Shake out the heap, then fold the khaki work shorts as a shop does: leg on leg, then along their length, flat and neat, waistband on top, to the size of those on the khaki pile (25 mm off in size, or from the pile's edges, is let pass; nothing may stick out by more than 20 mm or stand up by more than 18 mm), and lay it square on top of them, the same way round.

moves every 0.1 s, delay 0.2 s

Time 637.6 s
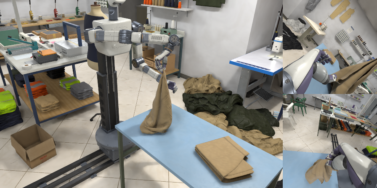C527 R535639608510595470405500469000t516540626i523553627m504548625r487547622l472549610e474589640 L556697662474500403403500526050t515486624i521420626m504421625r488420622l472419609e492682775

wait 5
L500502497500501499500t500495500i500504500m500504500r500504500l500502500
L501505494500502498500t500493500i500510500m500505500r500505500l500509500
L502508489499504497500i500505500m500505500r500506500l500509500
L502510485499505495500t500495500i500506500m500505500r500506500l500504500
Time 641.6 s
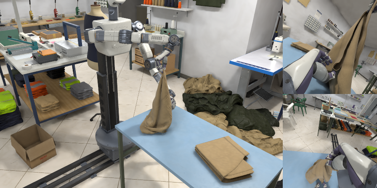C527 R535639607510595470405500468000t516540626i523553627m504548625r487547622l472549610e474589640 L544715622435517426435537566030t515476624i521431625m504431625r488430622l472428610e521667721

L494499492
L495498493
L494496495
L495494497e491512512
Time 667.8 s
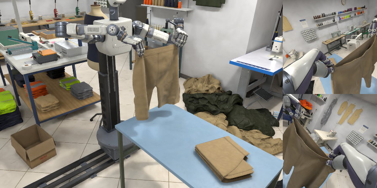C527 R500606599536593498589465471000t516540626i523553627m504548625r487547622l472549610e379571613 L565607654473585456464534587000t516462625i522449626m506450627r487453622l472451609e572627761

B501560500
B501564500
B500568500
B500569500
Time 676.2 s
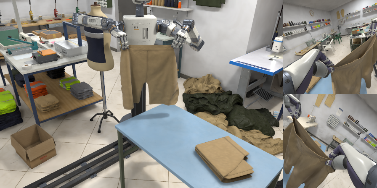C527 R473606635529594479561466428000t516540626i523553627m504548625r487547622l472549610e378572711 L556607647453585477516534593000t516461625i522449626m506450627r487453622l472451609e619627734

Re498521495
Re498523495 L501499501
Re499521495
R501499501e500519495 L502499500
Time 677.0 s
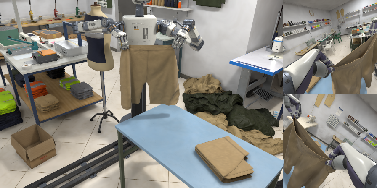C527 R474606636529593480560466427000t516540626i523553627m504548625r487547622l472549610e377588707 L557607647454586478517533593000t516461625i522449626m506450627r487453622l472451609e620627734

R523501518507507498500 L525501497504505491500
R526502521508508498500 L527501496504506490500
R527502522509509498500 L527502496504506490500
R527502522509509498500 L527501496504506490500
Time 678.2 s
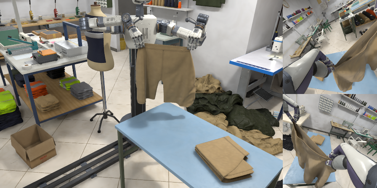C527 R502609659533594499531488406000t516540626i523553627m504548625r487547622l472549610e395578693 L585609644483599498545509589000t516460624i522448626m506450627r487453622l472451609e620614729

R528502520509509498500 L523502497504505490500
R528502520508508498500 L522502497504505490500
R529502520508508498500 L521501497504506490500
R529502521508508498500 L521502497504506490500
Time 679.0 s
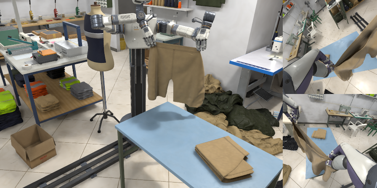C527 R523611673539592511511507401000t516541626i523553627m504548625r487547622l472549610e419572683 L601611643507599509557488581000t516459624i522448626m506449628r487453622l472451609e618605723

R529502520509508498500e535496496 L519502498504506490500
R529503519509508498500e535496498 L519503498504506491500
R529503519508508498500e533491501 L518503498504506491500
R530503519508507498500e534491503 L518503498503505490500
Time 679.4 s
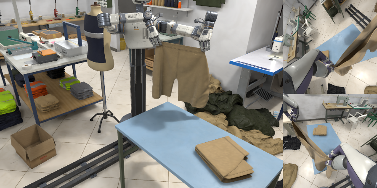C527 R536612681543589517499519402000t516541626i523553627m504548625r487547622l472549610e432569682 L610612642522597514561476576000t516459624i522447626m506449628r487453622l472451609e616601721

R530502519508507498500e534493503 L517502498503505490500t504467482
R530502519508507498500 L517502499503505490500
R529502519508508498500 L516502498503506491500
R530502519508508498500 L517502498503506490500
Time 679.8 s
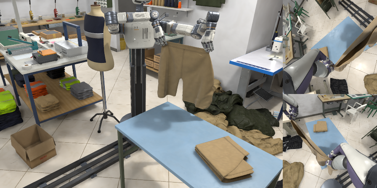C527 R546613687546586520491527404000t516541626i523553627m504548625r487547622l472549610e445567682 L616613642532593516562466571000t516459624i522447626m506449628r487453622l472451609e614598719

R530502518508507498500 L516503498504505490500
R531502518508507498500e531491511 L516503499504505490500
R530503518508507498500e530489513 L515502499503506491500
R530502518508507498500t504539480e530494512 L515502500503506491500
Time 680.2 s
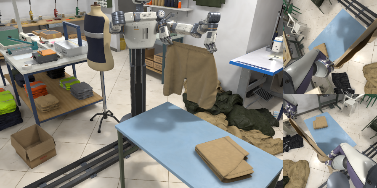C527 R558613694551583524482537409000t516541626i523554627m504548625r487547622l472549610e458567684 L623614642544588518562456564000t516459624i522447626m506449628r487453622l472451609e613595718

R530502518508507498500e530503509 L515503500503505491500
R531502517508507497500e530504510 L515503500503505490500
R531503517508508497500e530506511 L515503499503506490500
R530503516508507498500e528507511 L514502500503506491500
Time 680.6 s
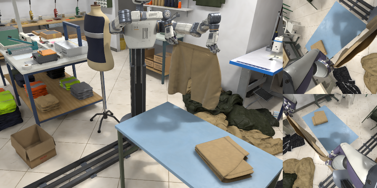C527 R571614701556579527473547416000t516541626i523554627m504549625r487547622l472549610e469565688 L630614642556581519561445557000t516459624i522447626m506449628r487453622l472451609e612594717

R526502515507506498500e525504511 L512502500503505492500
R521501512506504499500e519499511 L510502500502503494500
R516501509504504499500e516503508 L507502500501503495500
R510500506503502499500e510506503 L504501499
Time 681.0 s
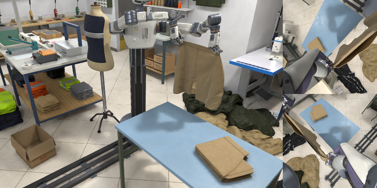C527 R581615706560575528468555423000t516541626i523554627m504549625r487547622l472549610e480567693 L635615642564574518559437551000t516458624i522447626m506449628r487453622l472451609e612593716

R505500504 L502500499500501498500
hold
hold
hold
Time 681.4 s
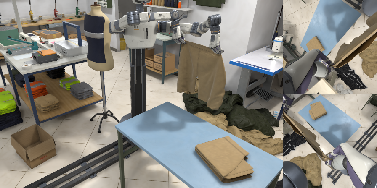C527 R586615708561574528465558426000t516541626i523554627m504549625r487547622l472549610e485568695 L638615642568571518557433548000t516458624i522447626m506449628r487453622l472451609e612593717

L499500499
hold
hold
hold
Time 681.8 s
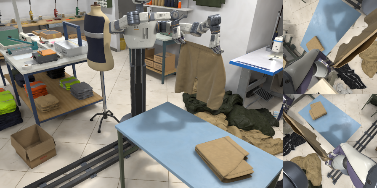C527 R586615708562573528465558426000t516541626i523554627m504549625r487547622l472549610e485568695 L637615643568571518557433548000t516458624i522447626m506449628r487453622l472451609e612593717

hold
hold
hold
hold
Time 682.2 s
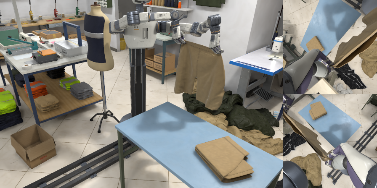C527 R586615708562573528465558426000t516541626i523554627m504549625r487547622l472549610e485568695 L637615642568571518557433548000t516458624i522447626m506449628r487453622l472451609e612593717

hold
hold
hold
hold
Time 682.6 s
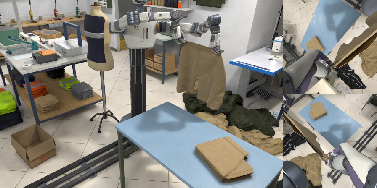C527 R586615708562573528465558426000t516541626i523554627m504549625r487547622l472549610e485568695 L637615642568571518557433548000t516458624i522447626m506449628r487453622l472451609e612593717

hold
hold
hold
hold
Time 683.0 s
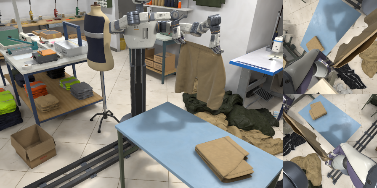C527 R586615708562573528465558426000t516541626i523554627m504549625r487547622l472549610e485568695 L637615642568571518557433548000t516458624i522447626m506449628r487453622l472451609e612593717

hold
hold
hold
hold
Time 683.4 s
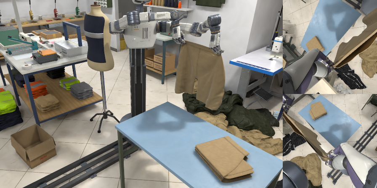C527 R586615708562573528465558426000t516541626i523554627m504549625r487547622l472549610e485568695 L637615642568571518557433548000t516458624i522447626m506449628r487453622l472451609e612593717

hold
hold
hold
hold
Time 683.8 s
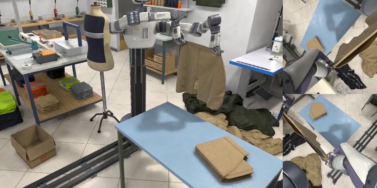C527 R586615708562573528465558426000t516541626i523554627m504549625r487547622l472549610e485568695 L637615642568571518557433548000t516458624i522447626m506449628r487453622l472451609e612593717

hold
hold
hold
hold
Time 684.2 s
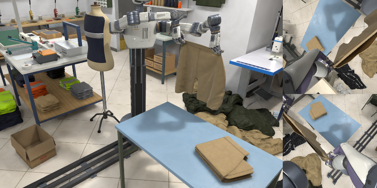C527 R586615708562573528465558426000t516541626i523554627m504549625r487547622l472549610e485568695 L637615642568571518557433548000t516458624i522447626m506449628r487453622l472451609e612593717

hold
R500501502 L499501498
R500504502e499504500 L499504498e500504500
R499509502e499509500 L499509499e500509500
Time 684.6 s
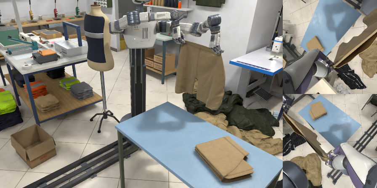C527 R586615708562573528465558426000t516541626i523554627m504549625r487547622l472549610e485568695 L637615642568571518557433548000t516458624i522447626m506449628r487453622l472451609e612593717

R499514501e499515500 L500515499e500515500
R499518501e499520500 L500519499e500520500
R500523501e500524500 L500524498e500524500
R500528502e500527499 L500528499e501527501
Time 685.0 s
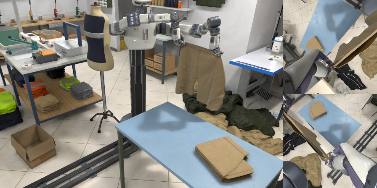C527 R586619708562573528465558426000t516541626i523554627m504549625r487547622l472549610e485571695 L637618643568571518557433548000t516458624i522447626m506449628r487453622l472451609e612596717

R500531502e500527498 L500531499e502529501
R499527502e499524499 L500527499e501526501
R499523501e499523500 L499524499e500523500
R499524501e499525500 L499524499e500524500
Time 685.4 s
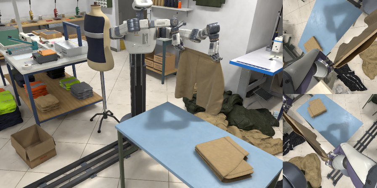C527 R586629708562573528465558426000t516541626i523554627m504549625r487547622l472549610e485581695 L637629642568571518557433548000t516458624i522447626m506449628r487453622l472451609e612606717

R499525502e500526500 L499525499e500526500
R500525502e500526500 L499525499e500526499
R500525502e500525500 L500525498e500526499
R500523501e499524500 L500524498e500524499
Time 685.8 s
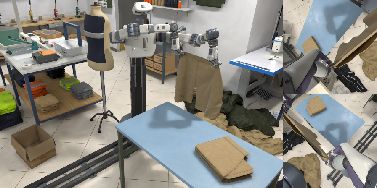C527 R586638708562573528465558426000t516541626i523554627m504549625r487547622l472549610e485590694 L637638643568571518557433548000t516458624i522447626m506449628r487453622l472451609e612615717

R499524501e499524499 L499524499e500525500
R499523501e499523499 L499523499e500524500
R499522502e499522499 L499522499e500523500
R500521502e499522500 L500521499e500522500
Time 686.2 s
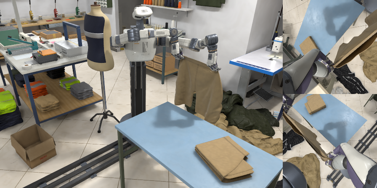C527 R586649708562573528465558426000t516541626i523554627m504549625r487547622l472549610e485599695 L637649642568571518557433548000t516458624i522447626m506449628r487453622l472451609e612624717

R500522502e499523500 L499522499e500522500
R500523502e499524500 L499523499e500524500
R499523501e499524500 L499524499e500524500
R499525501e499525499 L500525499e500526500
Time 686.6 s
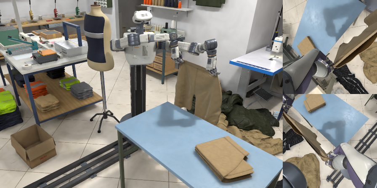C527 R586656708562573528465558426000t516541626i523554627m504549625r487547622l472549610e485608694 L637656642568571518557433548000t516458624i522447626m506449628r487453622l472451609e612633717

R499524501e499524499 L500524499e500524500
R500523502e500523499 L500523499e500523500
R500520502e500520500 L499520498e500520500
R500520502e499520500 L499519499e500520500
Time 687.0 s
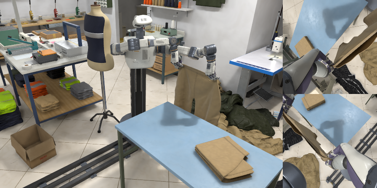C527 R586666708562573528465558426000t516541626i523554627m504549625r487547622l472549610e485617694 L637666642568571518557433548000t516458624i522447626m506449628r487453622l472451609e612642717

R499520501e499521500 L499520499e500521500
R499519501e499522500 L499519499e499522499
R499515501e499519501 L500516498e498519498
R500510502e499513501 L499510498e498513499
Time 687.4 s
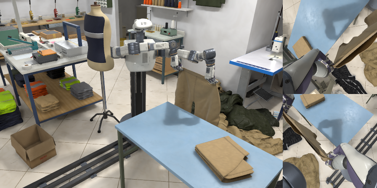C527 R586674708562573528465558426000t516541626i523554627m504549625r487547622l472549610e485625694 L637673643568571518557433548000t516458624i522447626m506449628r487453622l472451609e612650717

hold
hold
hold
L500501499
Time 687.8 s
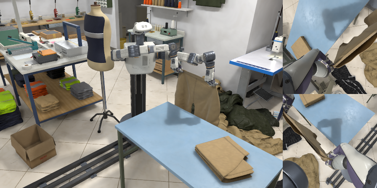C527 R586678708562573529465558426000t516541626i523554627m504549625r487547622l472549610e485631695 L637678642568571518557433548000t516458624i522447626m506449628r487453622l472451609e612655717

hold
hold
hold
hold
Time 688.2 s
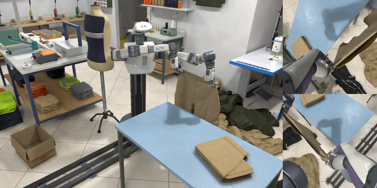C527 R586678708562573528465558426000t516541626i523554627m504549625r487547622l472549610e485630695 L637678642568571518557433548000t516458624i522447626m506449628r487453622l472451609e612655717

R499500501
hold
hold
hold
R499505502501499499500 L499505499500501499500
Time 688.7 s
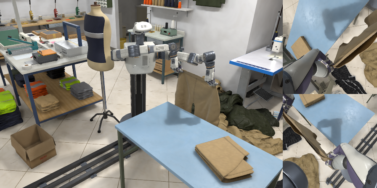C527 R586678708562573528465558426000t516541626i523554627m504549625r487547622l472549610e485630695 L637678642568571518557433548000t516458624i522447626m506449628r487453622l472451609e612655717

R499510501502499499500 L499511498500501498500
R498518500503499498500 L498518497501500497500
R498523499503500497500 L498524497502500497500
R497530499503500497500 L497530496502500496500
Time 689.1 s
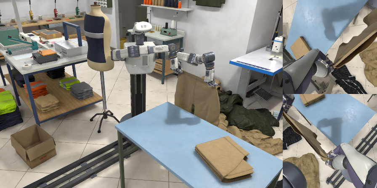C527 R586680708562573529466559427000t516541626i523554627m504549625r487547622l472549610e484631694 L637680642569570518556432547000t516458624i522447626m506449628r487453622l472451609e612656717

R497534499504499496500 L497535496502501496500
R497537499504499496500 L497537496502500496500
R497537499504499496500 L497538496503501496500
R497534500504499496500e492529489 L497534496502501496500
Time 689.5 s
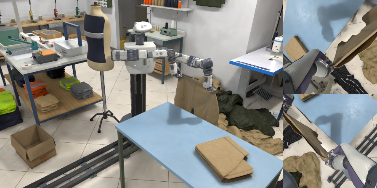C527 R585690707565569531468562429000t516541626i523554627m504549625r487547622l472549610e483637691 L637690642572567520553429545000t516458624i522447626m506449628r487453622l472451609e612661717

R497529500503499497500e494534490 L497529497502501496500
R497522501503499498500e495533492 L498522497501500497500
R498516501502499498500e497525495 L498517498501500498500
R498509501 L499509498
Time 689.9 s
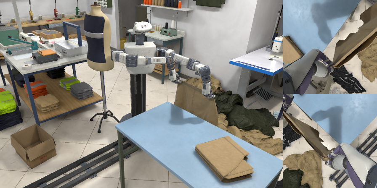C527 R584703707568564535471567432000t516541626i523554627m504549625r487547622l472549610e480648687 L636703641575562523550424542000t516458624i522447626m506449628r487453622l472451609e611667716

hold
L499501498
L499501499
hold
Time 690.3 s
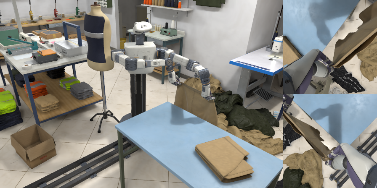C527 R584706706569563536472569433000t516541626i523554627m504549625r487547622l472549610e479654685 L636706641576561524549423541000t516458624i522447626m506449628r487453622l472451609e610669716

hold
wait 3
B501498500
B504493500
B510484500
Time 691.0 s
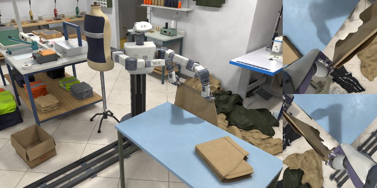C527 R584706706569563536472569433000t516541626i523554627m504549625r487547622l472549610e479654685 L636707641576561524549423541000t516458624i522447626m506449628r487453622l472451609e610669716

B516474500
B522464500
B527456500
B532450500
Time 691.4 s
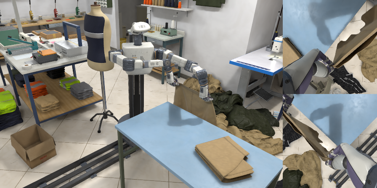C527 R579706703569563536472568432000t516541626i523554627m504549625r487547622l472549610e474654681 L631707637575561524549423541000t516458624i522447626m506449628r487453622l472451609e605669711

B534446500
B535442500
B536441500
B536443500
